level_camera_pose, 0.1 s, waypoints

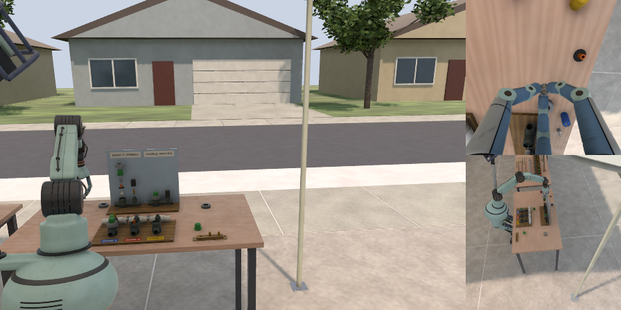R -772 608 1734, 0 100 0, 36 0 93, 12, tips 0 -13 147, 13 7 146, -12 7 147. Base. Camera 685, 0 23 97, 100 1 0
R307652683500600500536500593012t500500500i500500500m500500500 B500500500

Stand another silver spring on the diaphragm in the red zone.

R320649670500600500536500593000t500503499i496498498m504497498
